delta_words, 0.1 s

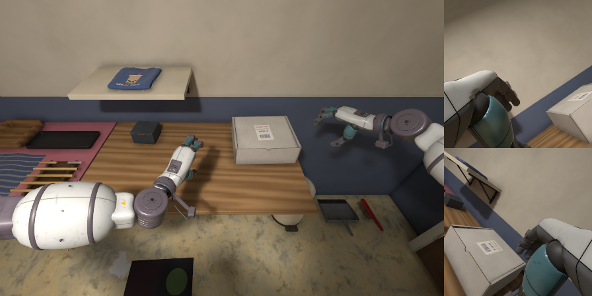R 408 490 614, -26 89 37, -51 -45 74, 80, tips 22 8 153, 30 108 155, 5 108 154. L -94 517 498, 21 64 74, -18 77 -61, 80, tips 21 -7 153, 30 -108 154, 6 -108 154. Base. Head 0 43. Camera 1504, 0 68 73, 100 0 0

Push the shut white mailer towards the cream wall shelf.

R right 1 away 1 open 1t500500500i500501500 L left 1 up 1 away 1 tipaway 0t500500500i500500500m500500500 E499500
